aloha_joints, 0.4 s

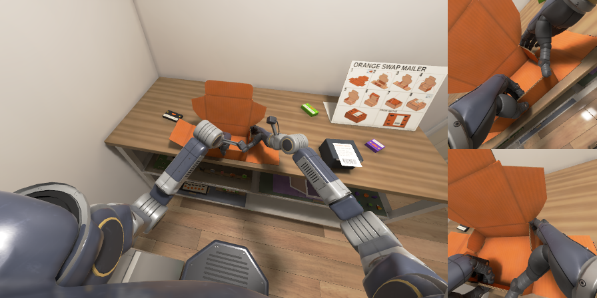R joints 30 44 -69 75 57 -42 56, 586 17 60, -7 80 -59, 97 -8 -21, 96, tips 15 -36 106, 24 130 107, 3 130 109, -13 131 104, -30 123 86. L joints 21 28 -46 98 9 -85 21, 509 96 48, -6 1 -100, -99 14 6, 0, tips 16 -41 124, 21 -54 124, 4 -52 123, -12 -50 121, -28 -53 109. Torso joints 562. Base. Head 12 53. Camera 104 14 616, 59 12 -80, 20 -98 0
[0.373, 0.487, -0.811, 1.715, 0.166, -1.488, 0.369, 0.00, 0.016, -0.041, 0.124, 0.021, -0.054, 0.124, 0.004, -0.052, 0.123, -0.012, -0.050, 0.121, -0.028, -0.053, 0.109, 0.529, 0.769, -1.203, 1.316, 0.995, -0.738, 0.974, 1.00, 0.015, -0.036, 0.106, 0.024, 0.130, 0.107, 0.003, 0.130, 0.109, -0.013, 0.131, 0.104, -0.030, 0.123, 0.086, 0.562, 0.000, 0.000, 0.000, 0.202, 0.921]

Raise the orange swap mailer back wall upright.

[0.370, 0.487, -0.811, 1.692, 0.165, -1.473, 0.370, 0.00, 0.019, -0.069, 0.109, 0.020, -0.041, 0.118, 0.005, -0.048, 0.121, -0.011, -0.049, 0.120, -0.028, -0.053, 0.109, 0.554, 0.718, -1.245, 1.310, 0.955, -0.642, 0.936, 1.00, 0.015, -0.036, 0.107, 0.023, 0.122, 0.112, 0.003, 0.130, 0.108, -0.012, 0.132, 0.104, -0.030, 0.125, 0.084, 0.561, 0.000, 0.000, 0.000, 0.203, 0.921]
